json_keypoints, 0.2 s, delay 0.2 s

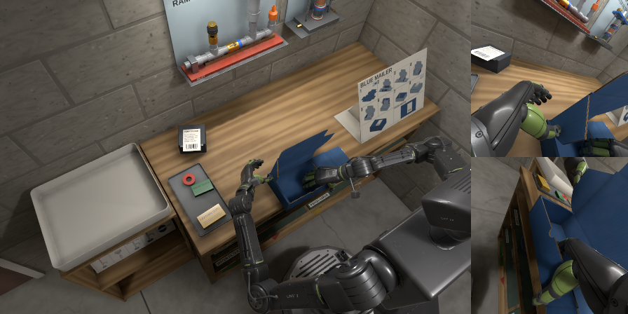R 387 -51 792, 7 4 -100, 64 77 8, 96, tips 15 -12 123, 21 106 124, 4 106 125, -12 107 122, -28 105 102. L 526 136 915, -3 -88 -47, -100 3 1, 60, tips 13 -11 124, 21 -85 126, 4 -85 125, -12 -85 121, -27 -88 109. Base. Camera 98 551 1990, 43 -28 -86, -53 -85 0
{"right": {"points": [379.0, -56.1, 911.4, 350.1, -95.3, 787.3, 424.2, -6.5, 796.3], "thumb": [15.1, -11.8, 122.8], "index": [21.5, 105.9, 124.2], "middle": [3.8, 106.2, 125.1], "ring": [-12.5, 106.7, 121.9], "little": [-28.2, 104.5, 102.1]}, "left": {"points": [530.1, 242.5, 971.1, 486.2, 137.8, 915.5, 565.9, 135.2, 914.6], "thumb": [13.1, -10.6, 124.5], "index": [20.9, -85.2, 125.6], "middle": [3.8, -85.3, 125.3], "ring": [-12.3, -85.4, 121.3], "little": [-27.0, -88.3, 108.9]}, "base": [0.0, 0.0, 0.000]}

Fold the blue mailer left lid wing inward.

{"right": {"points": [383.4, -55.0, 896.1, 347.5, -100.1, 776.0, 422.5, -11.9, 776.2], "thumb": [14.9, -11.6, 123.0], "index": [21.4, 105.9, 124.3], "middle": [2.9, 101.4, 127.7], "ring": [-12.4, 105.9, 121.9], "little": [-28.1, 104.7, 102.2]}, "left": {"points": [519.6, 200.2, 979.7, 485.1, 93.3, 927.2, 547.4, 91.6, 926.6], "thumb": [15.3, -25.4, 123.4], "index": [20.9, -78.4, 125.6], "middle": [3.8, -80.9, 125.4], "ring": [-12.3, -79.0, 121.3], "little": [-28.0, -81.6, 109.0]}, "base": [-0.2, 0.0, 0.000]}
